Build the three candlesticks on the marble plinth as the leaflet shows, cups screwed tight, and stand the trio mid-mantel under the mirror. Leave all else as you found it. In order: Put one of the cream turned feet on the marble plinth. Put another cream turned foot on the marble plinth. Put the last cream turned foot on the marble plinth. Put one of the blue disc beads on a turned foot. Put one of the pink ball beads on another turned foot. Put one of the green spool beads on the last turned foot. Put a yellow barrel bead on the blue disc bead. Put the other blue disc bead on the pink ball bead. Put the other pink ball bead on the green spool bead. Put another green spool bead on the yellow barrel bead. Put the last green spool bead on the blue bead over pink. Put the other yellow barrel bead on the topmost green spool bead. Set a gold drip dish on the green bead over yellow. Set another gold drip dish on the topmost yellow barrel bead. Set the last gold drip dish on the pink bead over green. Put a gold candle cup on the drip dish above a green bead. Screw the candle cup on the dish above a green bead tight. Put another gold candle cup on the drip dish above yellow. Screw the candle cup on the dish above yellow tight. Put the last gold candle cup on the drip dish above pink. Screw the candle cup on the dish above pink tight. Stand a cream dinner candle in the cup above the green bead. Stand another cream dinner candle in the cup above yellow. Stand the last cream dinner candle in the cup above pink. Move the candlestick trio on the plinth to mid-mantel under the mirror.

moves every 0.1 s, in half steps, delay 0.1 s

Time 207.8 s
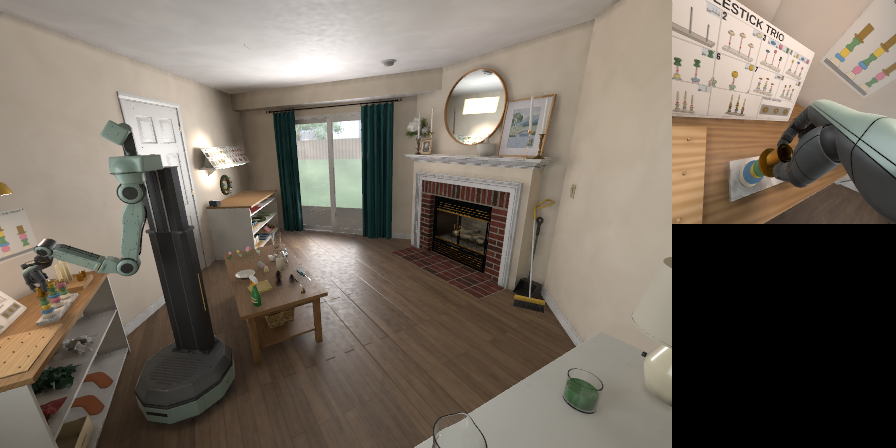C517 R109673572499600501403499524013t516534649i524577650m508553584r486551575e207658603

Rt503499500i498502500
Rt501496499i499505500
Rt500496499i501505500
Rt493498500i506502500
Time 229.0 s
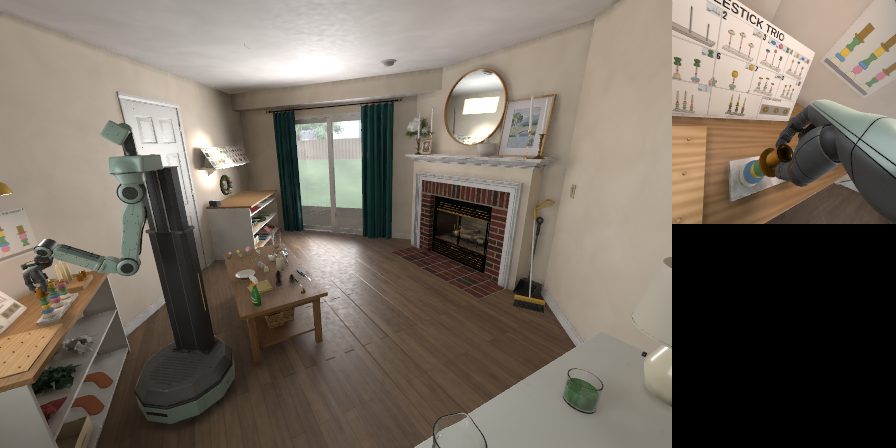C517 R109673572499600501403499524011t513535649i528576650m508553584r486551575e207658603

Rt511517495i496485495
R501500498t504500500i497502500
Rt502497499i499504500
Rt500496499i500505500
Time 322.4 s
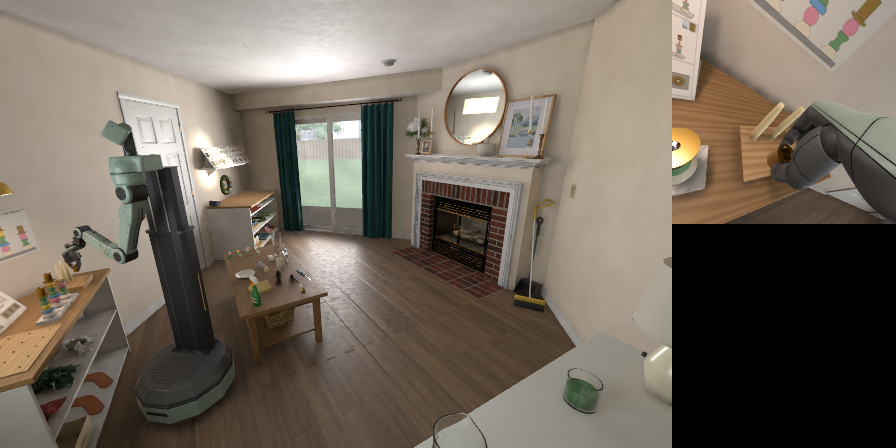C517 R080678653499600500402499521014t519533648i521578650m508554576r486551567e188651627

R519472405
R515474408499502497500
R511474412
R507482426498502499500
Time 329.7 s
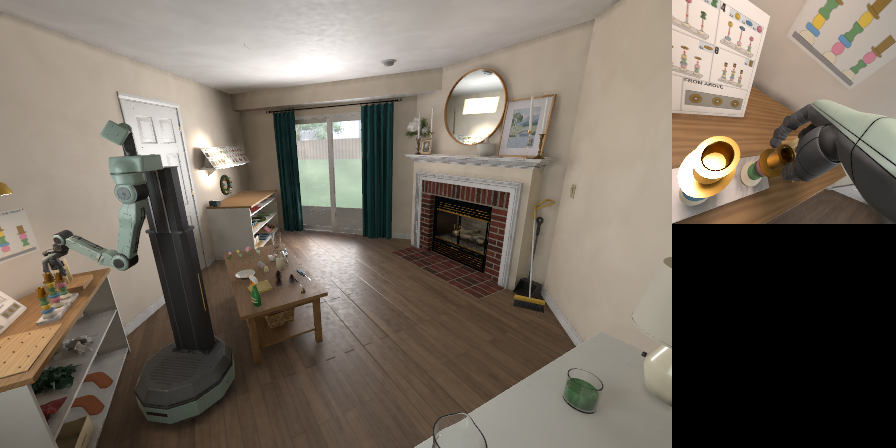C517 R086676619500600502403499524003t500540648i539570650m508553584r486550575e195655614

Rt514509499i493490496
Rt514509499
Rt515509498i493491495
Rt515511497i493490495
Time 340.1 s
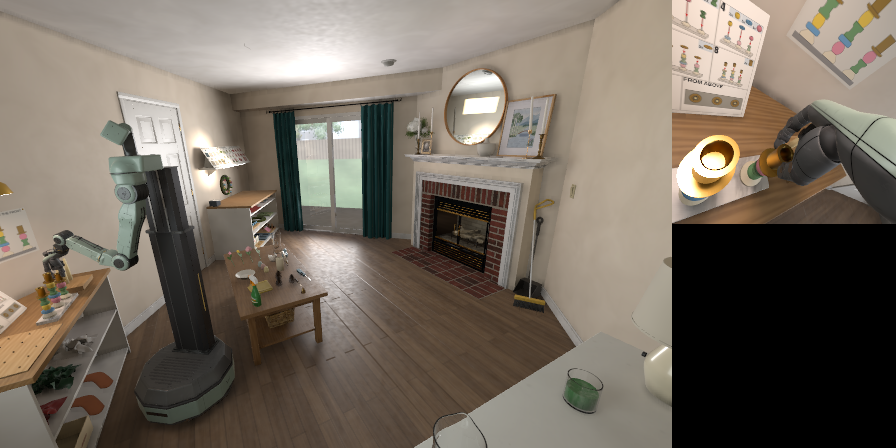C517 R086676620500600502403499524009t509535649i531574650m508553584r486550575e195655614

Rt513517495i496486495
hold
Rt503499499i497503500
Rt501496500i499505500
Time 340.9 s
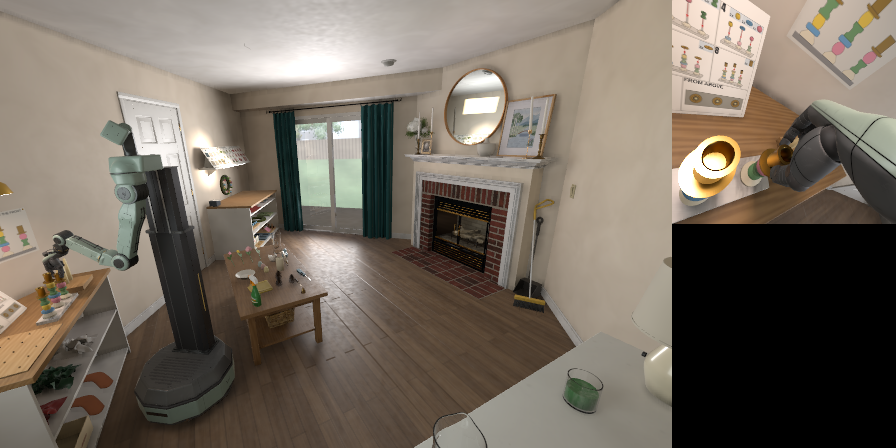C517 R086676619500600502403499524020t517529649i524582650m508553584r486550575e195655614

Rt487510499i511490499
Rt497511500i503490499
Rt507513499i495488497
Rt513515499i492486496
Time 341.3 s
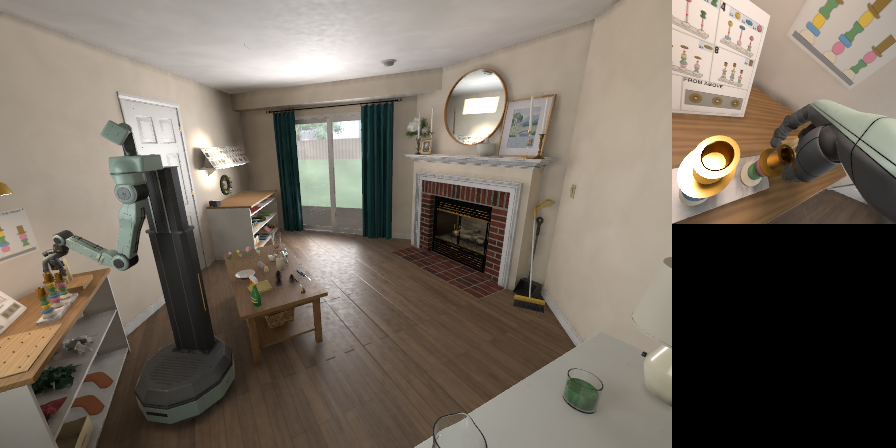C517 R086676619500600502403499524004t500539648i539571649m508553584r486550575e195655614

Rt515510499i494490496
Ri494490496
Rt514509498i493490496
Rt514511497i492490495
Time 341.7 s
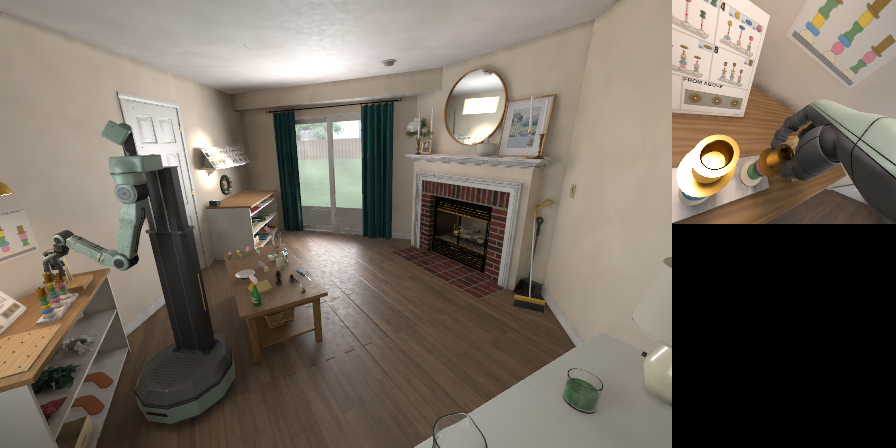C517 R086676620500600502403499524003t504539649i536569649m508553584r486550575e195655615

Rt515512497i492490495
Rt515513496i493489495
Rt515515495i494488495
Rt514516495i495487495
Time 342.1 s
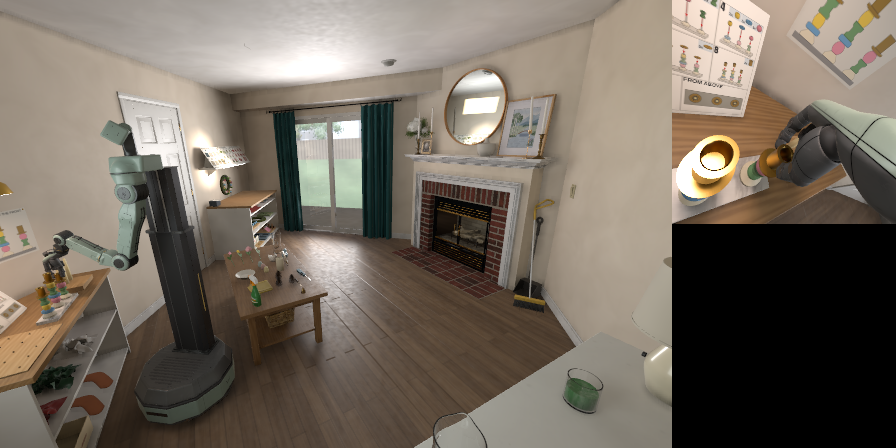C517 R086676620500600502403499524010t510534649i529574650m508553584r486550575e195655615

Ri496486495
Rt504500500i497502500
Rt502497499i499504500
Rt500496499i500505500
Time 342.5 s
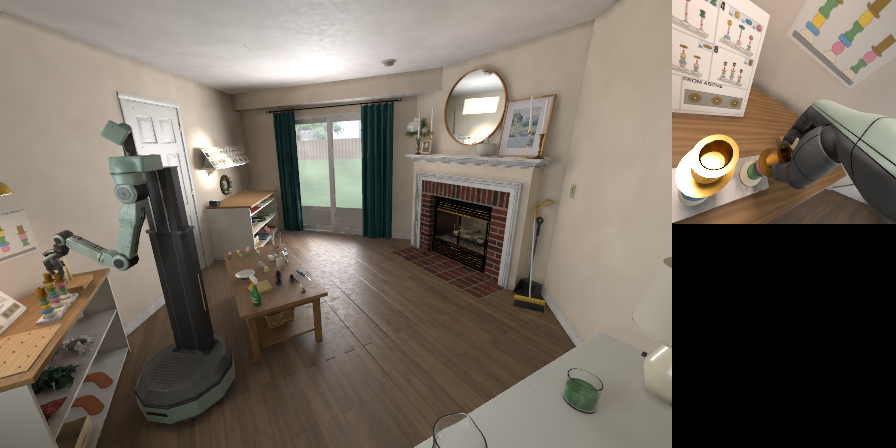C517 R086676620500600502403499524014t518532649i521577649m508553584r486550575e195655615

Rt496498500i504503500
Rt489501500i511499500
Rt484507500i516494500
Rt484510500i514491500
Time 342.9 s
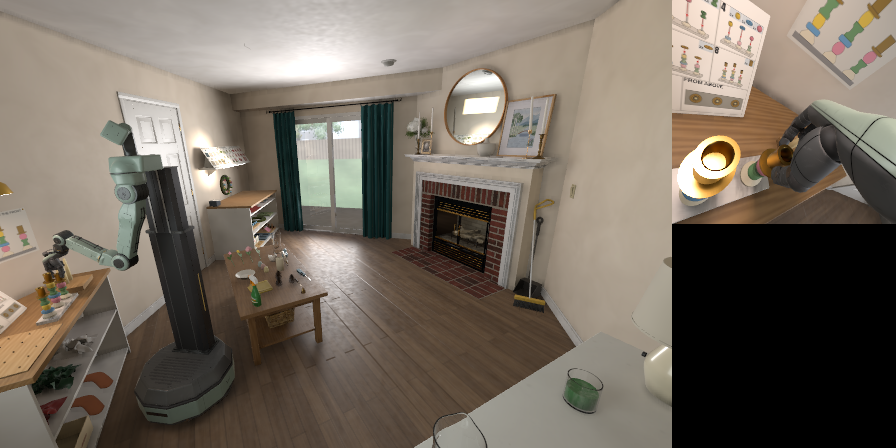C517 R086676619500600502403499524019t514529648i527581650m508553584r486550575e195655614

Rt493510500i507491500
Rt504512499i498489498
Rt511514499i492485496
Rt513515498i492486495
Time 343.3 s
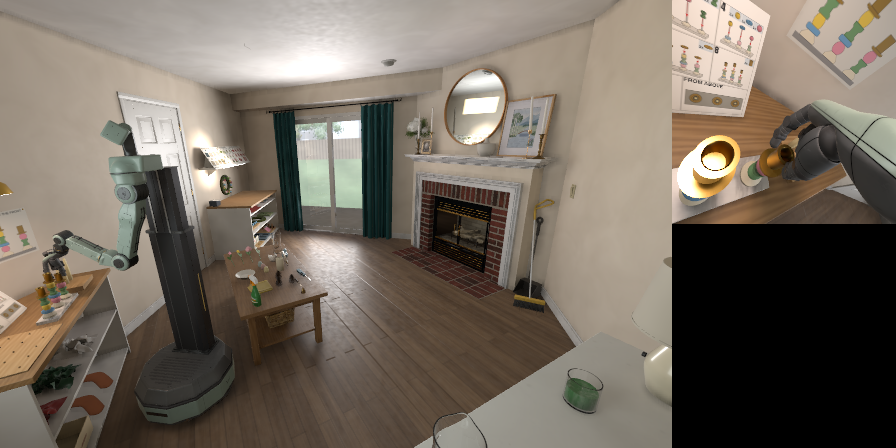C517 R086676620500600502403499524003t501540648i539570649m508553584r486550575e195655614

Rt514509499i493490496
Rt514509499
Rt515510498i493490495
Rt515511497i493490495
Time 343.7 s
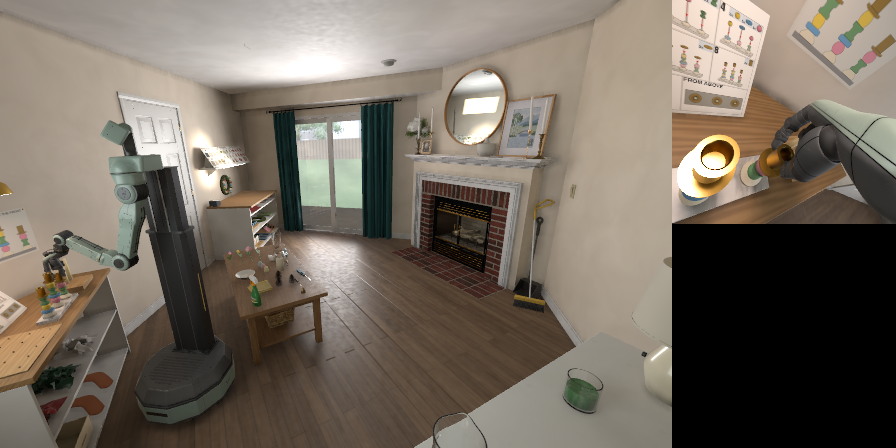C517 R086676620500600502403499524004t504539649i535570649m508553584r486550575e195655614

Rt515512496i492489495
Rt515514496i492488495
Rt514515495
Rt513517495i496486495
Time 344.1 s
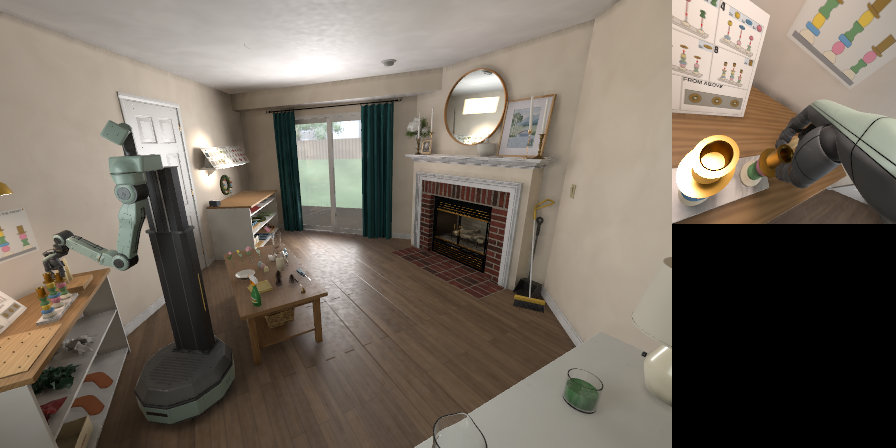C517 R086676620500600502403499524011t512534649i527575650m508553584r486550575e195655614

hold
Rt503498500i498503500
Rt501496500i500506500
Rt498497500i502505500
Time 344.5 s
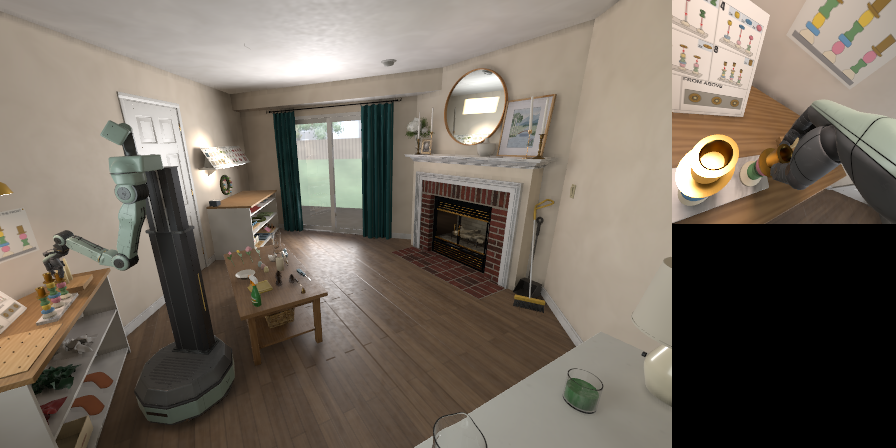C517 R086676620500600502403499524015t519532649i521577650m508553584r486550575e195655615

Rt492499500i508501500
Rt485504500i514496500
Rt483509500i515492500
Rt489510499i510491499
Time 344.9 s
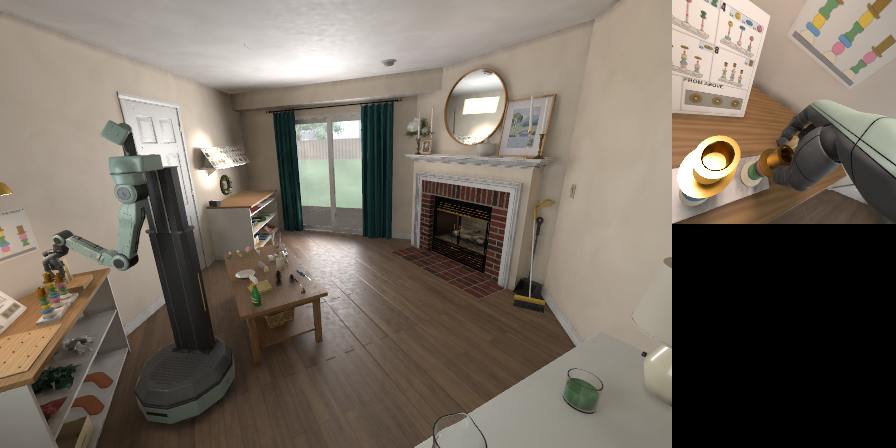C517 R086676619500600502403499524018t510530649i530580650m508553584r486550575e195655614

Rt499511499i501490499
Rt509513499i494487497
Rt513515499i492485496
Rt514510500i494490497
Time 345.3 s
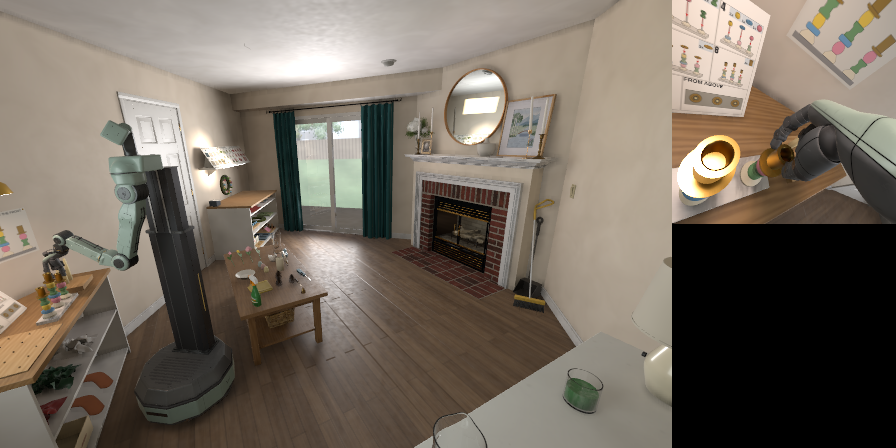C517 R086676620500600502403499524002t501540648i537569649m508553584r486550575e195655614

Rt514509499i494490496
Rt515510498i493490495
Rt515511497i493490495
Rt515512497i492490495
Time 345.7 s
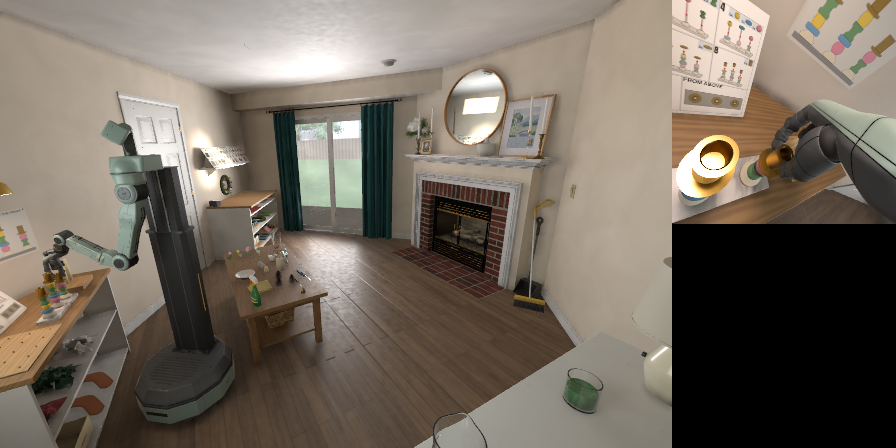C517 R086676620500600502403499524005t505538649i535570650m508553584r486550575e195655615

Rt515514496i492489495
Rt514515495i493488495
Rt513516495i495486495
Rt511517495
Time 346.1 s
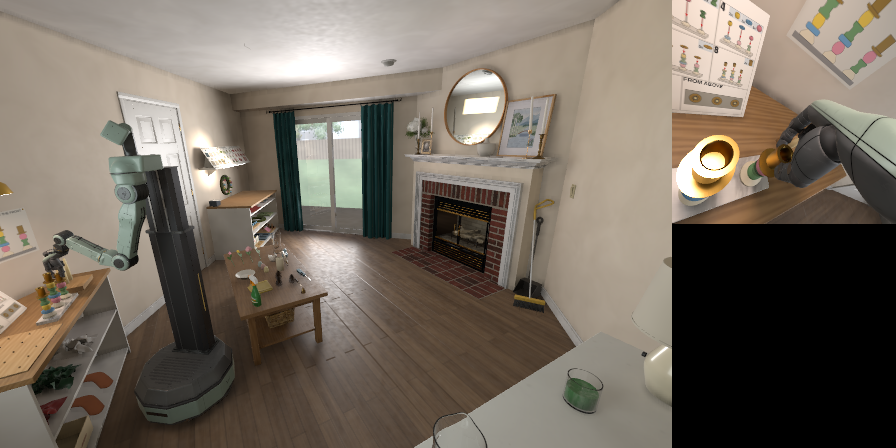C517 R086676620500600502403499524012t513533649i526576650m508553584r486550575e195655614

Rt503499500i497502500
Rt501497499i499505500
R501500498t500496499i500505500
Rt495498500i505503500
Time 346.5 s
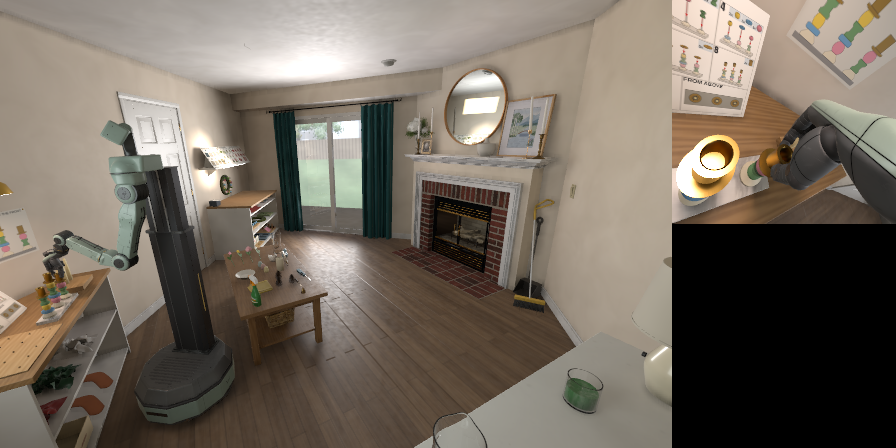C517 R086676620500600502403499524017t518531649i521579650m508553584r486550575e195655614

Rt488502500i512498500
Rt483508500i516493500
Rt486510500i514491500
Rt495510500i505491499
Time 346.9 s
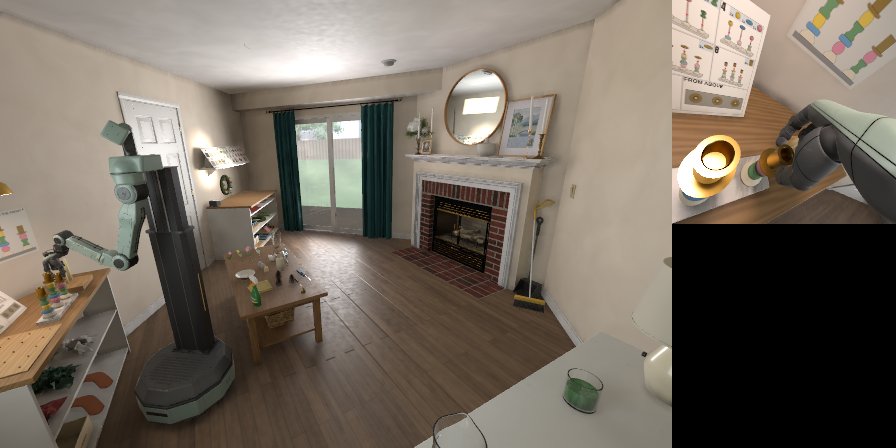C517 R086676619500600502403499524015t506531648i534579650m508553584r486550575e195655614

Rt506512499i497488497
Rt512515499i491485496
Rt515510500i493489497
hold
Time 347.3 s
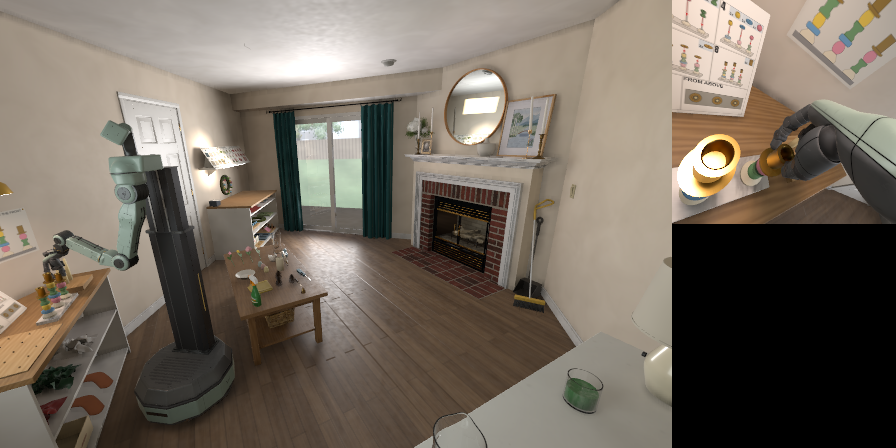C517 R086676620500600502403499524001t502541648i537568649m508553584r486550575e195655614

Rt514510499i494490496
Rt514511497i493490495
Rt515512496i492490494
Rt515513496i492489495
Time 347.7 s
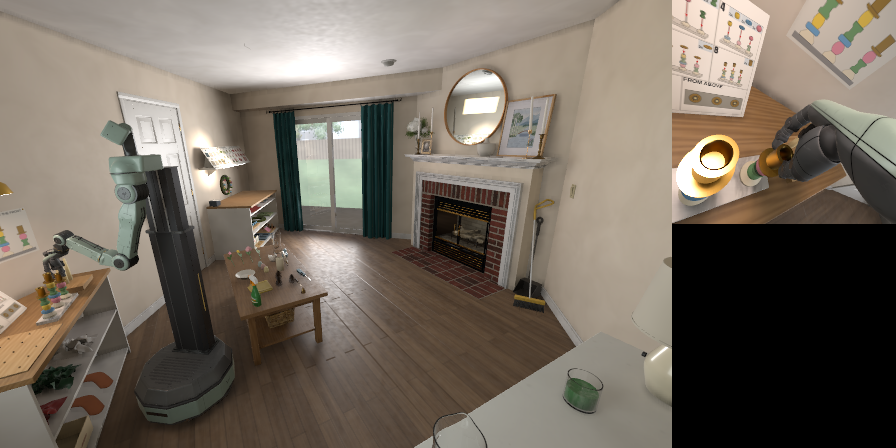C517 R086676620500600502403499524006t506537649i534571650m508553584r486550575e195655615

Rt515514495i493488495
Rt513516495i494487495
Rt512517495i496486495
Rt504500500i496501500
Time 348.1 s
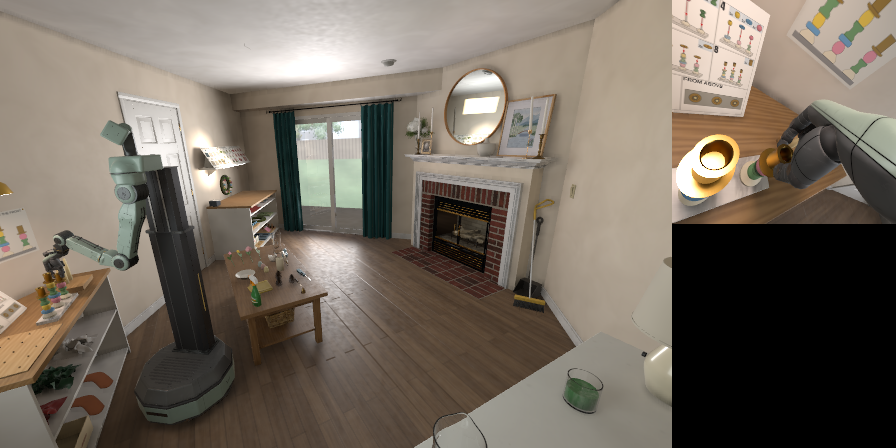C517 R086676620500600502403499524013t515533649i524576649m508553584r486550575e195655615

Rt502498499i499504500
Rt500496499i500505500
Rt497497500i503503500
Rt490500500i509500500
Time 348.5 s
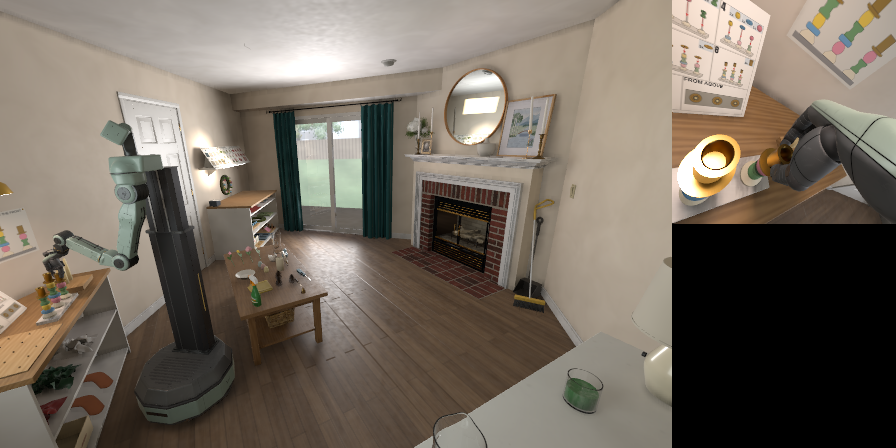C517 R086676619500600502403499524018t519530648i521580649m508553584r486550575e195655614

Rt484505500i515495500
Rt484510500i516491500
Rt491510500i509491500
Rt502512499i500489498
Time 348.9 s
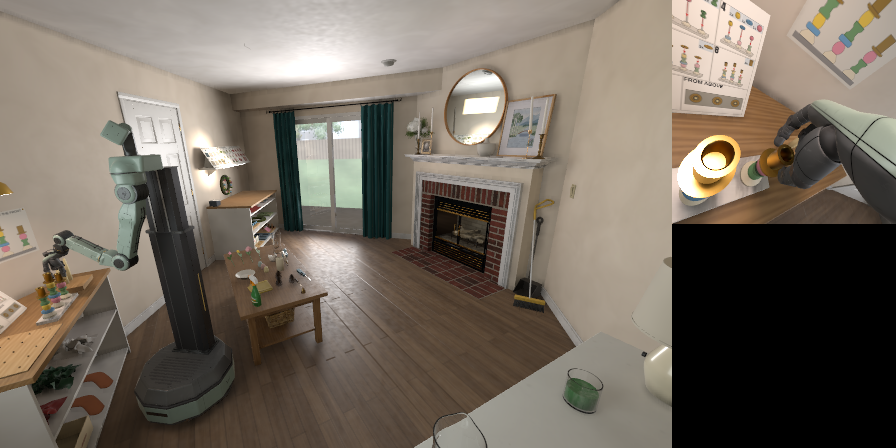C517 R086676619500600502403499524013t502533649i537577650m508553584r486550575e195655614

Rt511514499i493486496
Rt513515498i492485495
Rt514509500i493490497
Rt514509499
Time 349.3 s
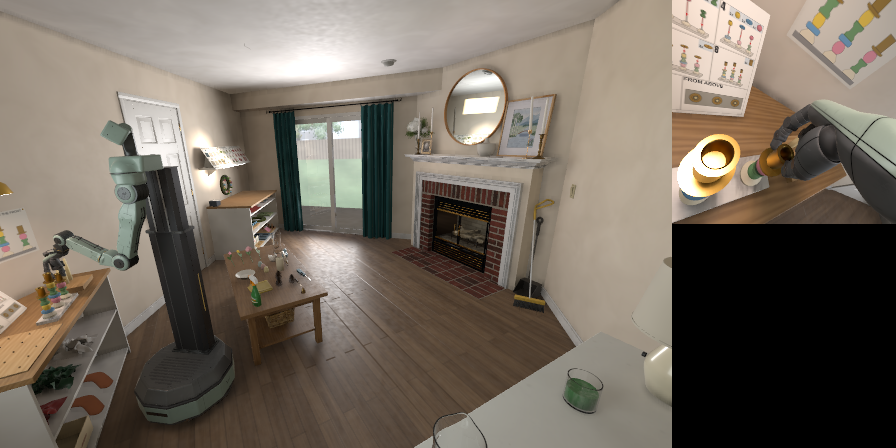C517 R086676620500600502403499524000t502541648i538568649m508553584r486550575e195655614

Rt515509498i493490495
Rt515511497i492490495
Rt515512497i492490495
Rt515513496i492489495
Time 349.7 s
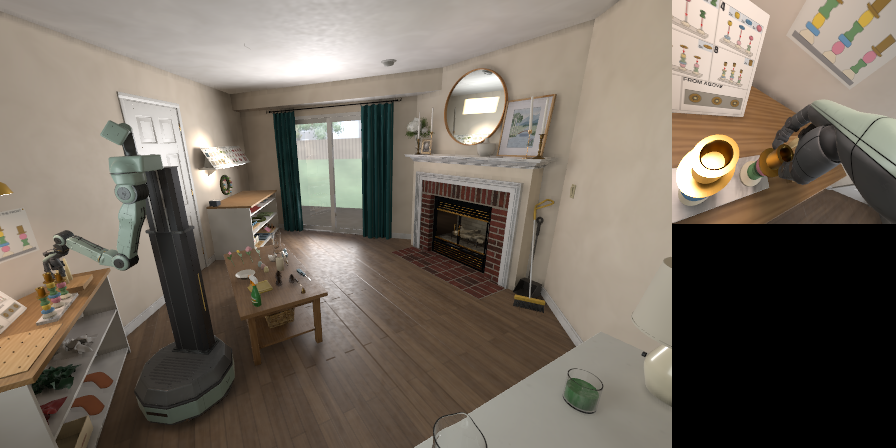C517 R086676620500600502403499524007t507537649i533572649m508553584r486550575e195655615

Rt515515495i494487495
Rt513516495i495486495
Rt511517495
Rt503499500i498503500
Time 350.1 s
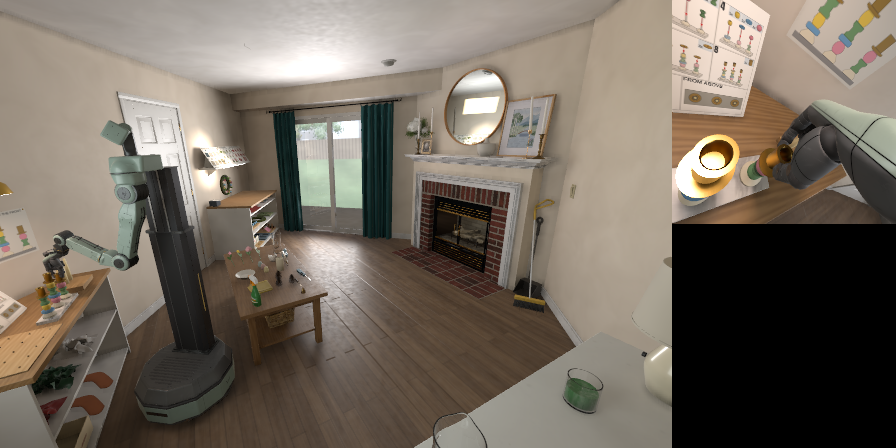C517 R086676620500600502403499524013t516533649i523576650m508553584r486550575e195655615

Rt501496499i500505500
Rt499496500i501505500
Rt493499500i506502500
Rt486503500i513497500
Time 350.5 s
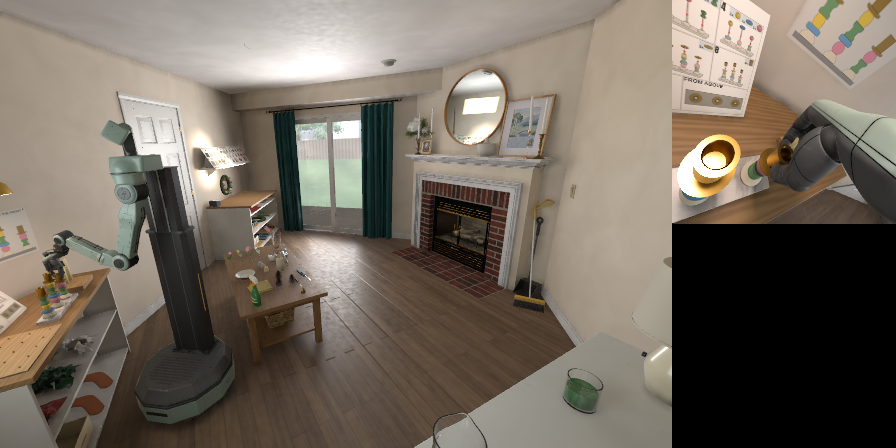C517 R086676619500600502403499524019t519529648i522581650m508553584r486550575e195655614

Rt483508500i516492500
Rt488510500i512490500
Rt497511500i503490499
Rt507513499i495488497
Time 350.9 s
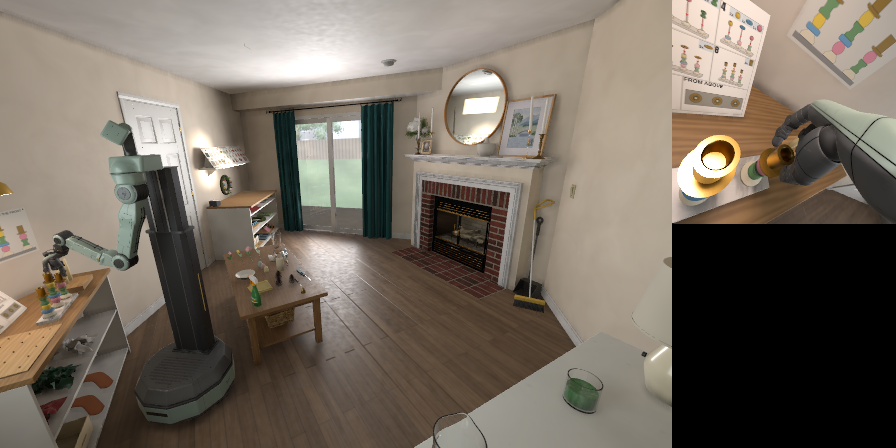C517 R086676619500600502403499524010t500535649i539574650m508553584r486550575e195655614

Rt512515498i491485495
Rt514510499i493490496
Rt514509499
Rt515509499i494490496
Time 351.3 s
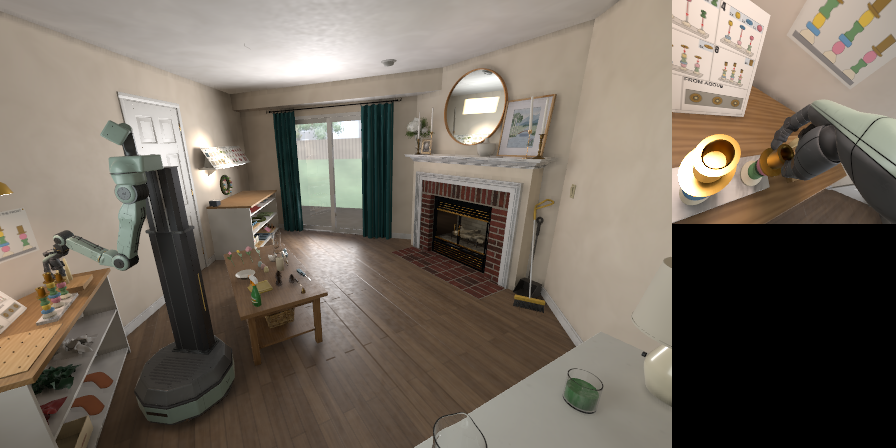C517 R086676619500600502403499524002t502540648i536569649m508553584r486550575e195655614

Rt514511497i493490495
Rt515512497i492490495
Rt515513496i492489495
Rt514515495i493488495
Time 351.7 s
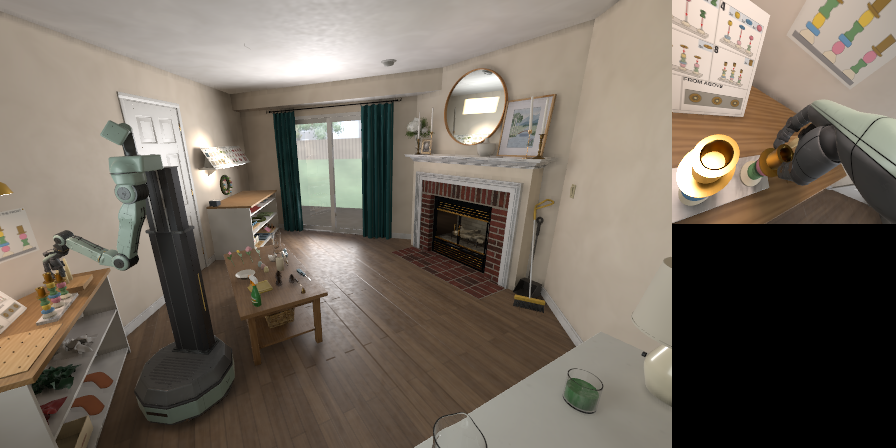C517 R086676620500600502403499524009t508536649i531573650m508553584r486550575e195655614

Rt513516495i495486495
Rt511517495i497485495
Rt504500500i497501500
Rt502497499i499504500
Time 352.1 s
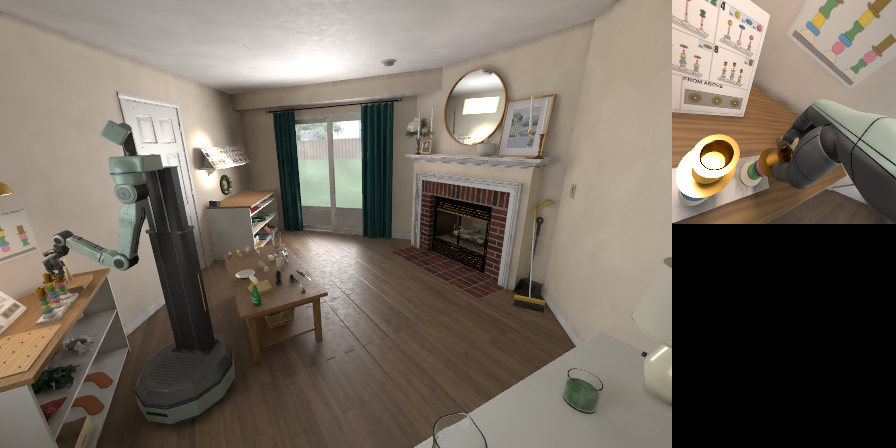C517 R086676620500600502403499524013t517532649i522577650m508553584r486550575e195655615

Rt501496499i500505500
Rt496498500i504503500
Rt489501500i511499500
Rt483507500i516494500
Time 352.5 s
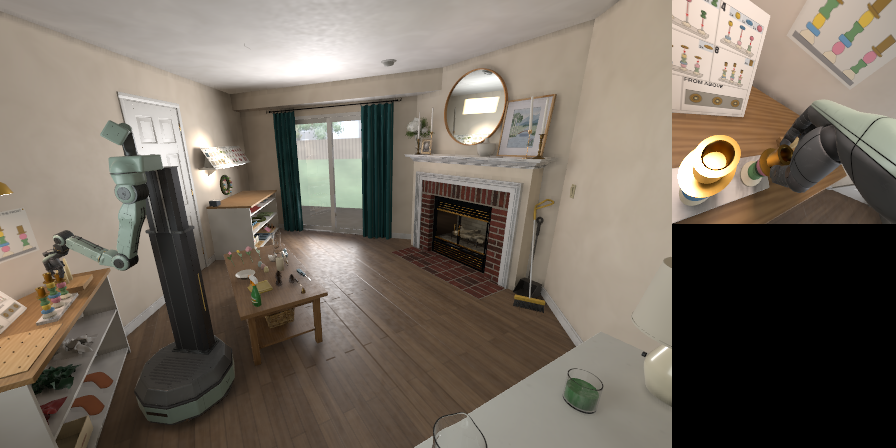C517 R086676619500600502403499524020t518529648i522582650m508553584r486550575e195655614

Rt484510500i514491500
Rt493510500i507491499
Rt504512500i498489498
Rt511514499i492486496
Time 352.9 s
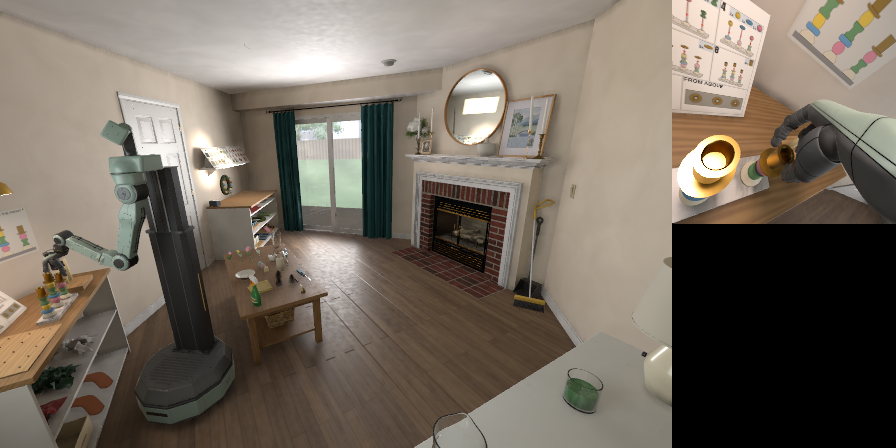C517 R086676619500600502403499524006t499538649i540573650m508553584r486550575e195655614

Rt513515498i492486496
Rt514509499i494490496
Rt515509499i494490496
Rt515510498i493490495
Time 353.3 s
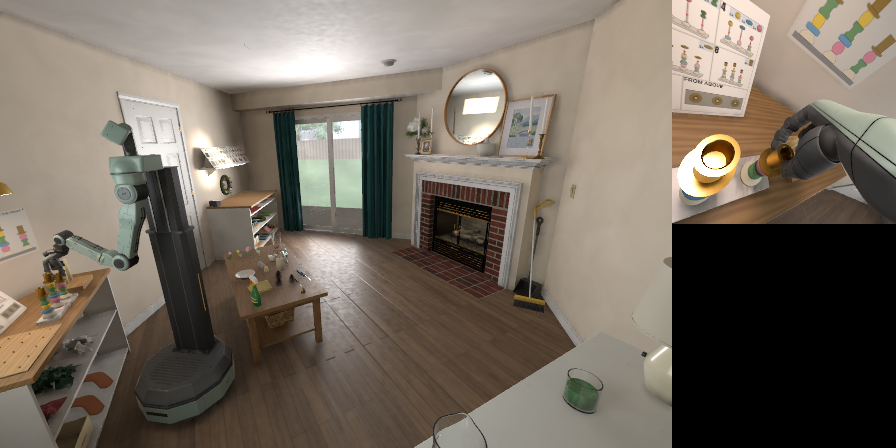C517 R086676620500600502403499524002t503540649i536569649m508553584r486550575e195655614

Rt515511497i492490495
Rt515512496i492489495
Rt515514496i493488495
Rt514515495i494487495
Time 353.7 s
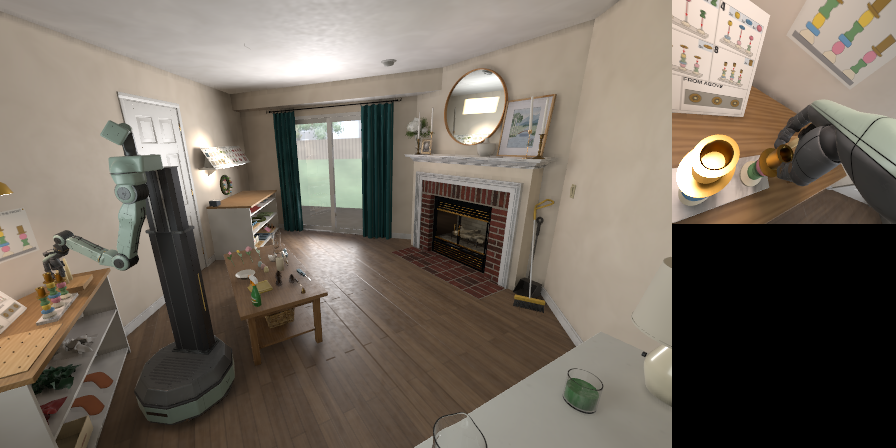C517 R086676620500600502403499524010t509535649i530574650m508553584r486550575e195655615

R501500498t513517495i496486495
hold
Rt502498500i498503500
Rt501496499i499506500
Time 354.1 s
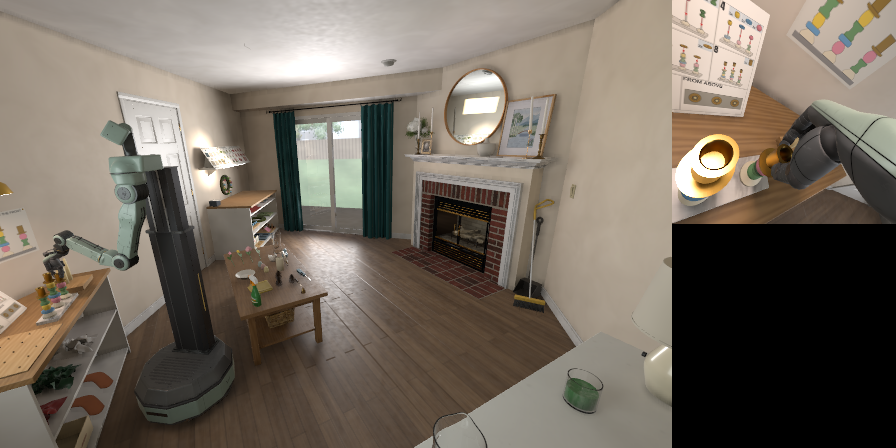C517 R086676620500600502403499524014t518532649i522577650m508553584r486550575e195655615

Rt499496499i502505500
Rt492499500i508501500
Rt485504500i514496500
Rt483509500i516491500
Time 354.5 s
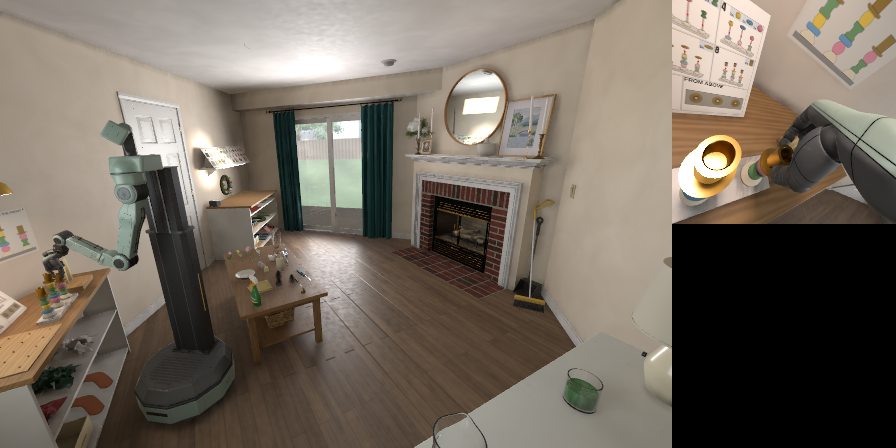C517 R086676619500600502403499524020t516529648i525582650m508553584r486550575e195655614

Rt489510500i510491500
Rt499511500i501490499
Rt509514499i494487496
Rt513515498i492485495
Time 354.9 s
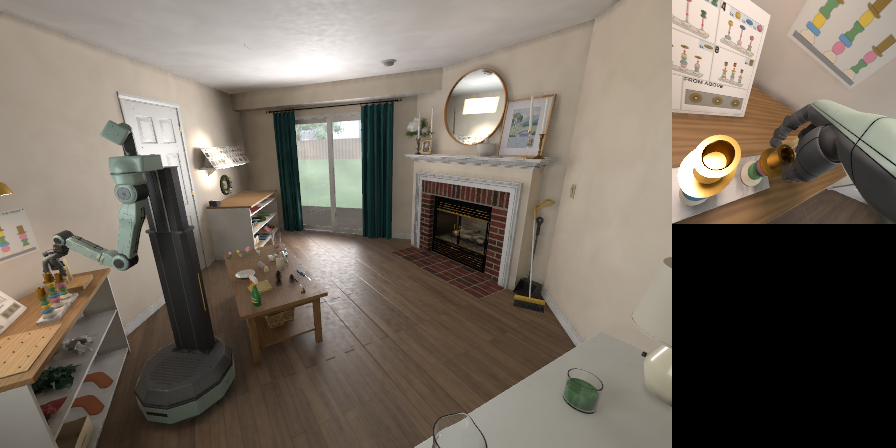C517 R086676619500600502403499524004t500539648i539571650m508553584r486550575e195655614

Rt514510500i493490497
Rt514509499
Rt515510498i493490495
Rt515511497i493490495
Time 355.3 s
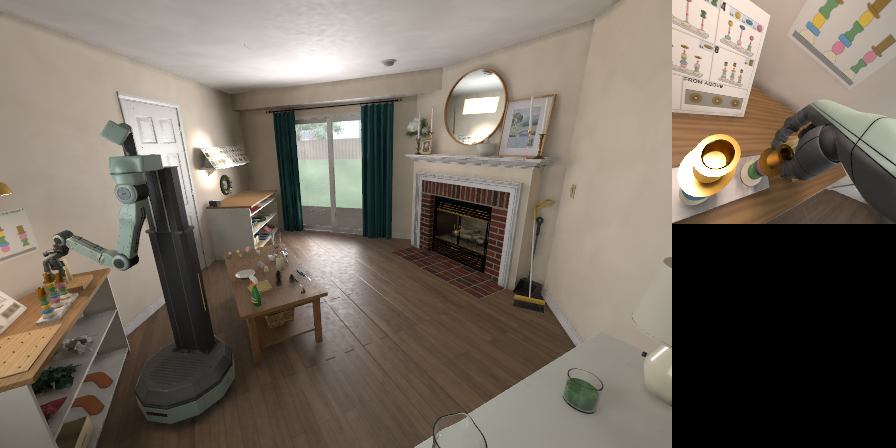C517 R086676620500600502403499524004t504539649i535570650m508553584r486550575e195655614

Rt515512496i493489494
Rt515514496i493489495
Rt514515495i493487495
Rt513516495
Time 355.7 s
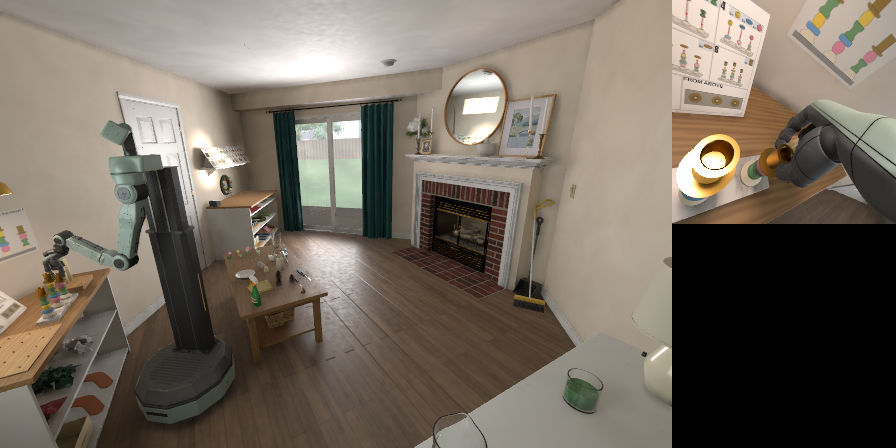C517 R086676620500600502403499524011t511534649i529575649m508553584r486550575e195655614

Rt511517495i497485495
Rt503499500i497502500
Rt501497500i499505500
Rt500496499i501505500
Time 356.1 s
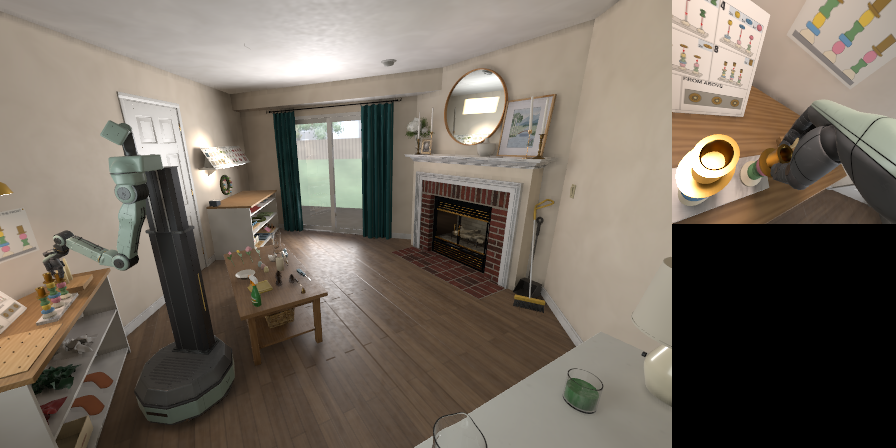C517 R086676620500600502403499524015t519532649i521577649m508553584r486550575e195655614

R500500500t495498500i506502500
Rt488502500i512498500
Rt483508500i516493500
Rt485510500i513491500
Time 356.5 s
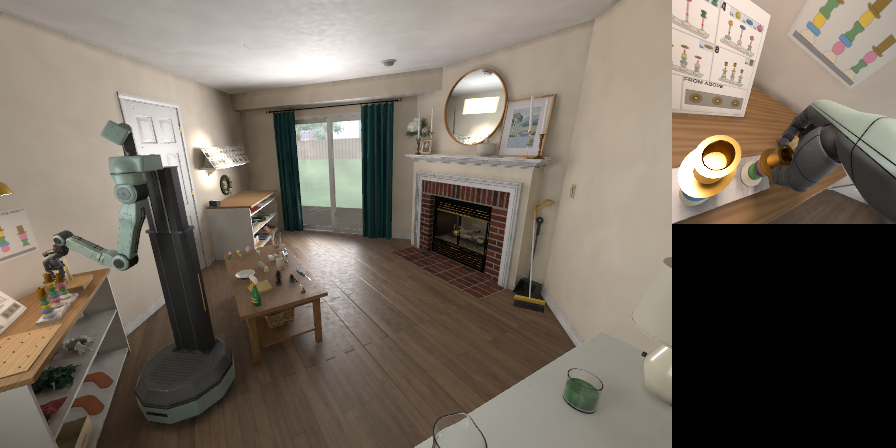C517 R086676619500600502403499524019t513529649i528581650m508553584r486550575e195655614

Rt495510499i505491499
Rt506512499i496488497
Rt513515499i492485496
Rt514510500i493489497
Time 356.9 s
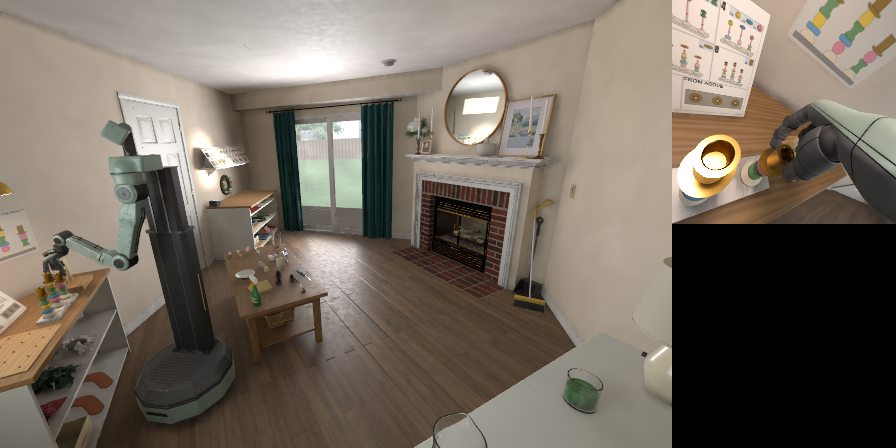C517 R086676620500600502403499524002t501540648i538569649m508553584r486550575e195655614

Rt514509500i494490497
Rt514510499i493490496
Rt514511497i493490495
Rt515512496i492490494
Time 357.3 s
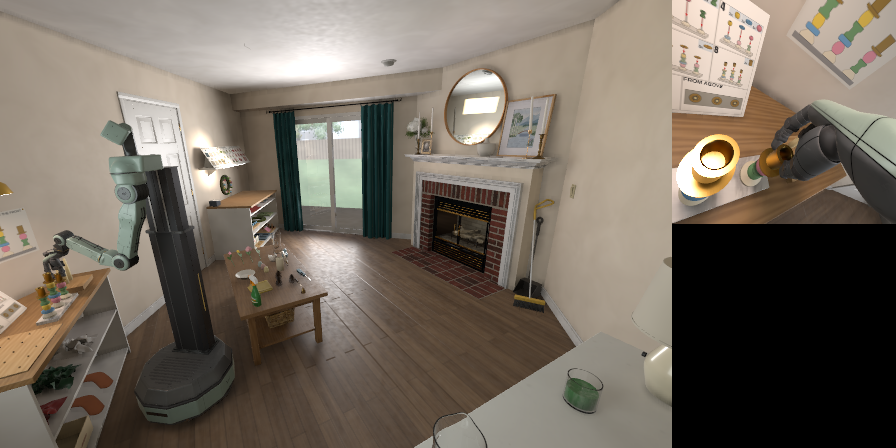C517 R086676620500600502403499524004t505538649i535570650m508553584r486550575e195655615

Rt515513496i492489495
Rt515514496i493488495
Rt514516495i495487495
Rt512517495i497486495
